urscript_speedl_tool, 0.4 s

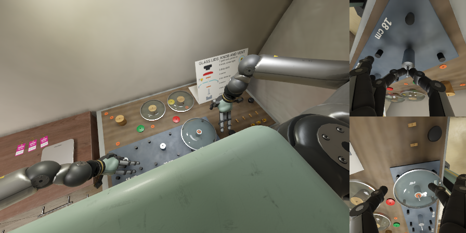R 237 575 350, -8 100 -2, 30 0 -95, 90, tips 0 -54 145, 23 101 130, 0 53 147, -23 103 129. L -269 641 115, 23 91 35, -89 5 45, 4, tips 0 12 145, 23 -79 145, 0 -11 146, -23 -81 144. Base. Camera 732, 0 86 51, 100 0 0

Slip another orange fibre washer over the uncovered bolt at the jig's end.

speedl(in_tool([0.000, 0.000, 0.000, 0.00, 0.00, 0.00]), a=5) # right
rq_move(73) # right
set_thumb([0.000, 0.000, 0.000]) # right
set_index([0.000, 0.000, 0.000]) # right
set_middle([0.000, 0.000, 0.000]) # right
set_ring([0.000, 0.000, 0.000]) # right
speedl(in_tool([0.000, 0.000, 0.000, 0.00, 0.00, 0.00]), a=5) # left
rq_move(225) # left
set_thumb([0.000, 0.011, 0.000]) # left
set_index([0.000, -0.048, -0.032]) # left
set_middle([0.000, -0.008, 0.002]) # left
set_ring([0.000, -0.043, -0.029]) # left
set_base([0.000, 0.000, 0.000])
